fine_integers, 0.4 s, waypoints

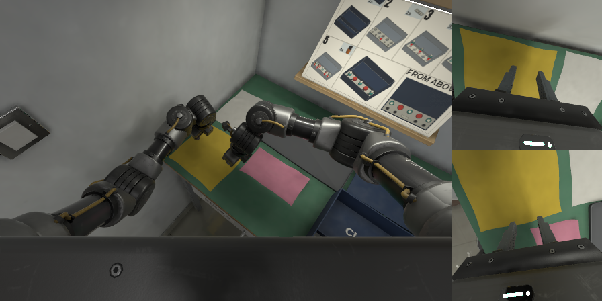R 496 -28 76, 22 15 -96, 74 -67 7, 42. L 609 99 76, 27 10 -96, 74 -66 14, 43. Base. Head 0 60. Camera 117 2 783, 50 0 -87, 0 -100 0
49638,-2756,7630,-28000,-12661,-4109,4245,60892,9915,7639,28087,12880,4558,4273,0,0,0,9,10457

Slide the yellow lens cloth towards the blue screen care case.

49674,-3031,7604,-27983,-12653,-4122,4245,60920,9621,7689,28109,12867,4595,4273,1,0,123,32,10463
